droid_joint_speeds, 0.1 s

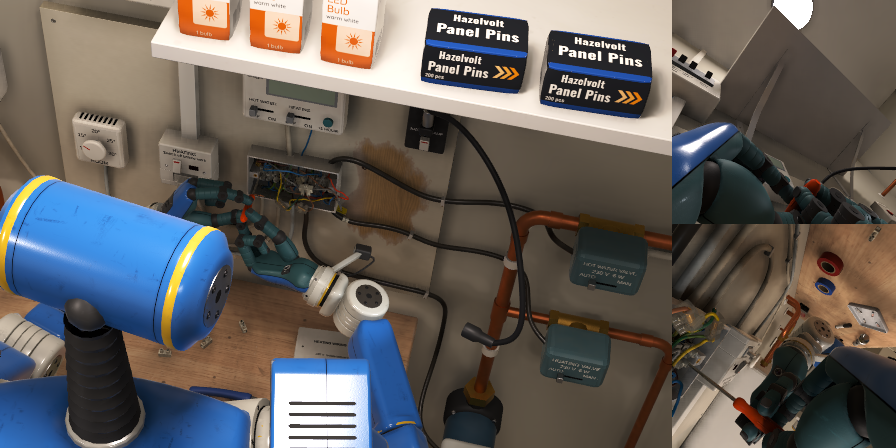R joints 17 25 -15 88 133 -53 97, 594 -82 304, 29 54 79, 14 79 -60, 0, tips 14 37 124, 16 56 126, 6 45 63. L joints 46 2 -11 40 147 -82 -107, 615 -77 309, 0 -100 5, -1 -5 -100, 4, tips 16 -33 124, 16 -58 125, 6 -45 63. Torso joints 752. Camera -590 -215 1515, 70 0 -71, 6 -100 6

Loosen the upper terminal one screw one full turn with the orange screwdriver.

[0.03, 0.15, -0.07, 0.11, -0.12, 0.11, 0.17, 1.00, 0.000, 0.000, 0.000, 0.000, 0.000, 0.000, 0.000, 0.000, 0.000, -0.09, 0.30, -0.24, 0.63, -0.39, 0.45, 0.37, 0.96, 0.000, 0.000, 0.000, 0.000, 0.000, 0.000, 0.000, 0.000, 0.000, -0.001]
